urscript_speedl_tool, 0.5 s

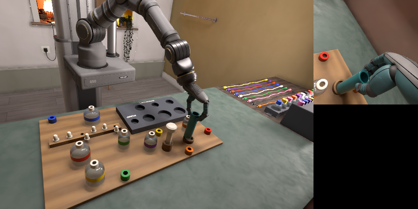R 172 314 488, 0 100 0, 78 0 -63, 22, tips 13 23 104, 18 58 106, 3 57 105. Base. Camera 1177, 7 51 86, 99 -13 0

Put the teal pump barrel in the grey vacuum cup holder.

speedl(in_tool([-0.081, -0.183, -0.031, 0.01, 0.00, -0.17]), a=5)
rq_move(232)
set_thumb([0.000, 0.000, 0.000])
set_index([0.000, 0.000, 0.000])
set_middle([0.000, 0.000, 0.000])
set_base([0.000, 0.000, 0.000])
